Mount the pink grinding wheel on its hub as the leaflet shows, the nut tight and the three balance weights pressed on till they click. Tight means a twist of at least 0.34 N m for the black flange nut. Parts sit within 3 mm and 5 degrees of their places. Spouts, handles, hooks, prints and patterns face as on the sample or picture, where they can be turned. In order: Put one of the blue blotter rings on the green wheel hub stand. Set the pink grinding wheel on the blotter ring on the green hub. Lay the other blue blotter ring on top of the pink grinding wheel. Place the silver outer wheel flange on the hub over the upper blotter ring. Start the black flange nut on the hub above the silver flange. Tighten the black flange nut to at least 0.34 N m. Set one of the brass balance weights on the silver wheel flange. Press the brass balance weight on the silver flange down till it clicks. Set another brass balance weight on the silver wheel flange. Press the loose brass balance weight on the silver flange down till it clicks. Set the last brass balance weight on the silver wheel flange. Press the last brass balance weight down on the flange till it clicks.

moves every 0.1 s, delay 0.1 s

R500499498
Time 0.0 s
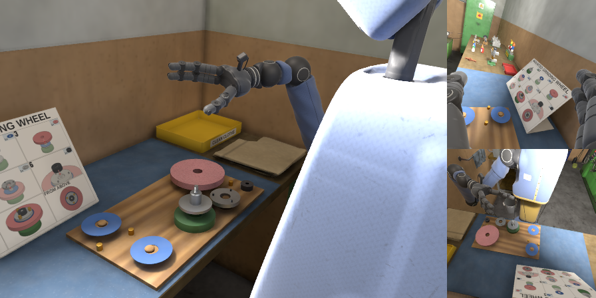C524 R485561482419506442443469577152t500408677i515590678m485590678e607650536

B496502500
B485507500
B471512500
B459517500
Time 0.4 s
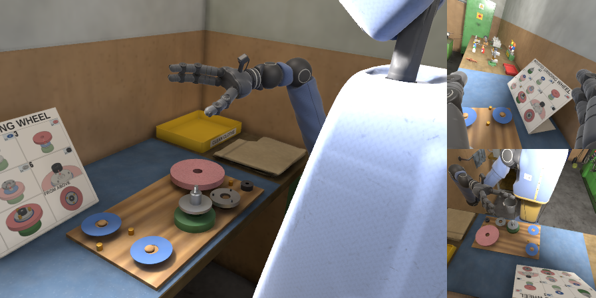C524 R487562477419506442443470577152t500408677i515590678m485590678e610650530

B451521500
B450522500
B453520501
B460517500
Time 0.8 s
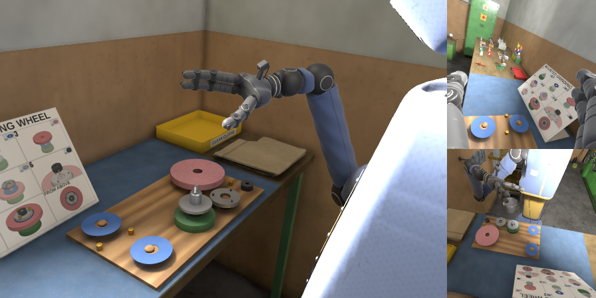C524 R498561455419506442443469576152t500408677i515590678m485590678e620650510

B471513500
B486506500
hold
hold
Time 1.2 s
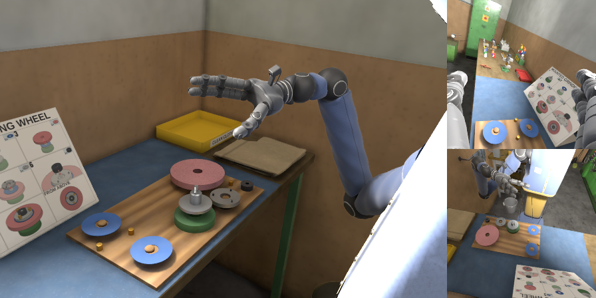C524 R502561448419506442443469577152t500408677i515590678m485590678e624650502

hold
hold
hold
hold
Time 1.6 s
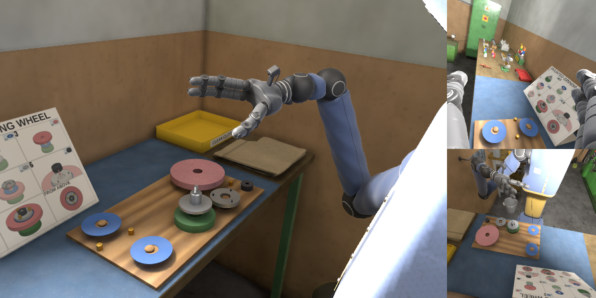C524 R501561448419506442443470577152t500408677i515590678m485590678e624650503

hold
R498498499504500502500
R495496499509500504500
R491495500517501506500
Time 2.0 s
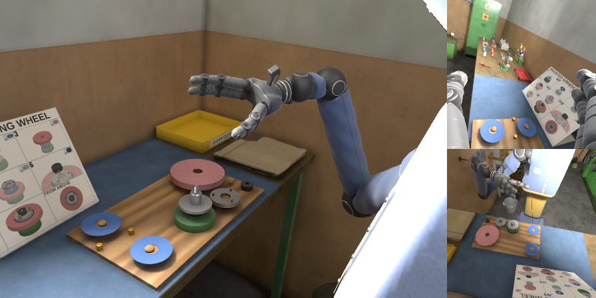C524 R501561449418507443444465575152t500408677i515590678m485590678e624649503

R488493502524501509500
R484491503533500513500
R482491504539499514500e482465524
R482490505542497514500
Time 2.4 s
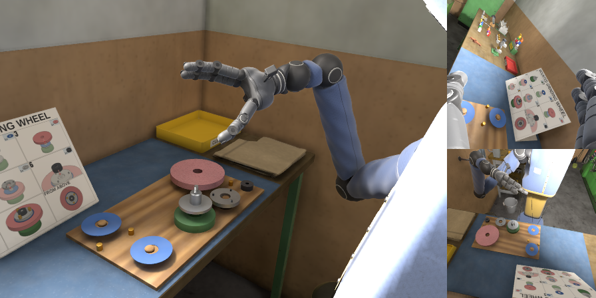C524 R495559450416516448453430554152t500408677i515590678m485590678e619639511

R482490504543496514500
R485492504542495512500
R487492505541494511500e499451524
R488492505541492510500e504448523
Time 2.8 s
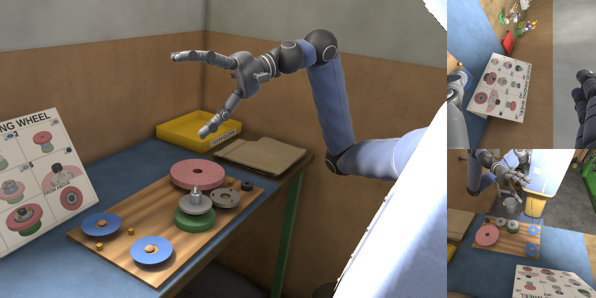C524 R487556453415530457468405497152t500408677i515590678m485590678e609621521

R489492505542490509500
R489492505543489508500
R490493505543488507500
R492493505543486506500
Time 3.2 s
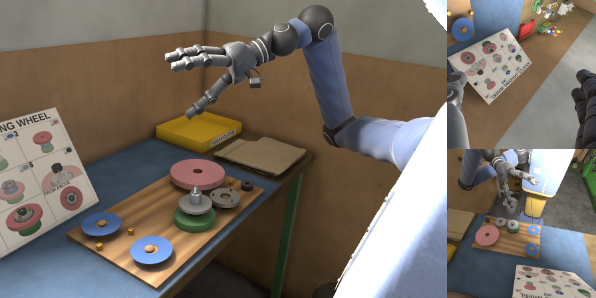C524 R482553456416543467486424437152t500408677i515590678m485590678e605600530

R493494504542485505500e493457509
R494494504542483503500e504449511
R496494505541483502500e509444509
R498494505539482501500e510445506
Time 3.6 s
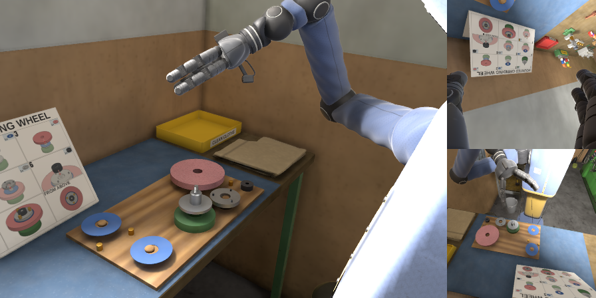C524 R479552459419555478510477403152t500408677i515590678m485590678e601580534

R498494504537481499500
R499494504536481498500e510447502
R500495503535480498500e514445499
R502494503535479497500e512448497
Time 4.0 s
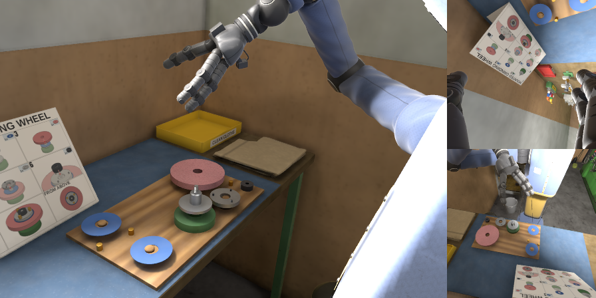C524 R478550462424564490537530412152t500408677i515590678m485590678e603556536

R503495502534478495500e509450495
R503496502533478494500e509451493
R503494503532477493500e509451491
R505494502532476492500e508452489
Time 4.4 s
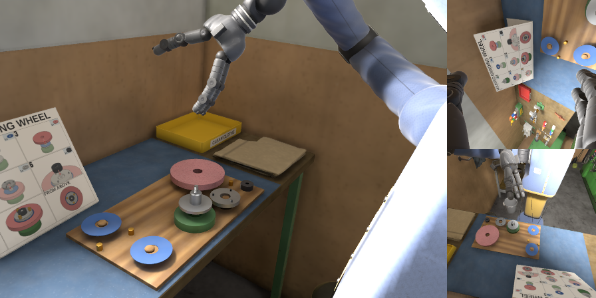C524 R479549464431572500564562454152t500408677i515590678m485590678e606533533

R506494502532475491500e508452487
R507495501532474489500e507451485
R508495501532472488500e506451482
R509494500531471486500e506451480
